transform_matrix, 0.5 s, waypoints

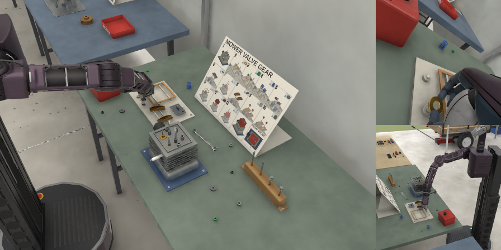R 512 125 30, 1 0 -100, 26 97 0, 10, tips 14 23 91, 15 54 91, 5 37 56, -9 35 50, -18 34 45. Base. Camera 361 -1092 1080, 20 68 -70, 96 -27 1
matrix: -0.966 0.260 0.006 0.512 0.260 0.966 0.002 0.125 -0.006 0.003 -1.000 0.030; gripper: 0.010; thumb: 0.014 0.023 0.091; index: 0.015 0.054 0.091; middle: 0.005 0.037 0.056; ring: -0.009 0.035 0.050; little: -0.018 0.034 0.045
base: 0.000 0.000 0.000

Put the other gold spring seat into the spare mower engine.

matrix: -0.888 0.460 0.005 0.491 0.460 0.888 0.016 0.104 0.003 0.016 -1.000 0.079; gripper: 0.006; thumb: 0.014 0.025 0.089; index: 0.014 0.051 0.090; middle: 0.005 0.037 0.057
